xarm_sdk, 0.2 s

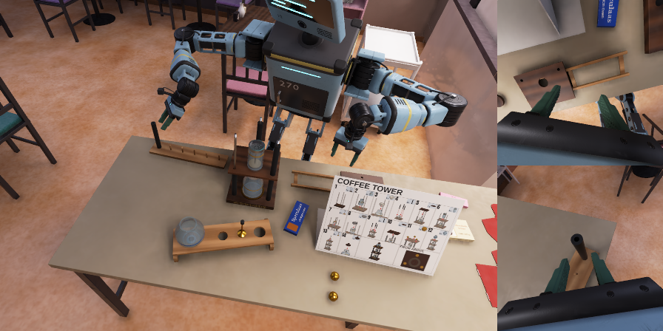R 497 -500 150, 47 -44 -77, -68 -73 0, 42. L 378 279 190, 2 0 -100, -25 -97 0, 72. Base. Camera 1260 225 993, -62 -24 -74, -41 91 5
right.set_servo_cartesian([497.1, -499.8, 150.5, 179.7, -39.7, -42.6])
right.set_gripper_position(324)
left.set_servo_cartesian([377.9, 279.2, 189.5, -179.9, -1.3, -14.2])
left.set_gripper_position(556)
base.move(0.0, 0.0, 0.0)

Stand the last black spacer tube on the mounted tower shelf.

right.set_servo_cartesian([500.3, -503.3, 145.5, 179.7, -39.7, -42.5])
left.set_servo_cartesian([377.7, 279.3, 189.8, -179.9, -1.3, -14.2])
